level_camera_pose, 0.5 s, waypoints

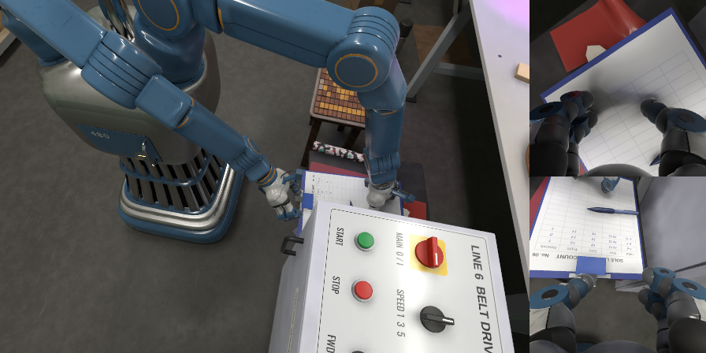R 106 758 298, 64 71 -28, -18 -21 -96, 56, tips 0 -41 117, 15 37 117, -15 37 117. L 373 797 314, 34 93 -16, -58 7 -81, 53, tips 0 39 116, 15 -37 117, -15 -37 117. Camera 1253, 3 89 45, 100 -3 0
R526690325564571472482479404056t500500500i500500500m500500500 L593699328534593484442507419053t500500500i500500500m500500500

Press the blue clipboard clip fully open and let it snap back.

R527686324564571472482478404055t500500499i500501500m500501500 L593701328534593484442508419059t500505501i500498500m499496501
